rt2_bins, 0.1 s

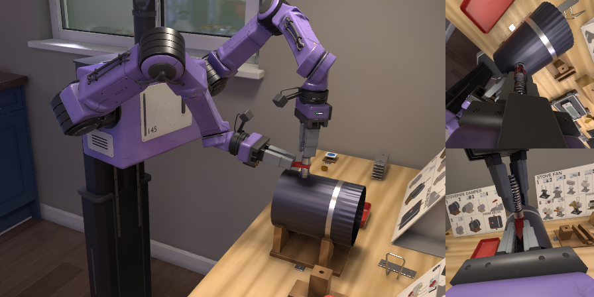R 471 86 232, 96 24 -17, 24 -97 0, 18. L 513 95 273, 0 0 -100, 76 -65 0, 24. Base. Camera 983 -859 686, -56 74 -37, 79 62 3

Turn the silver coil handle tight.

0 128 128 128 128 128 128 207 128 128 128 128 128 87 255 128 128 128
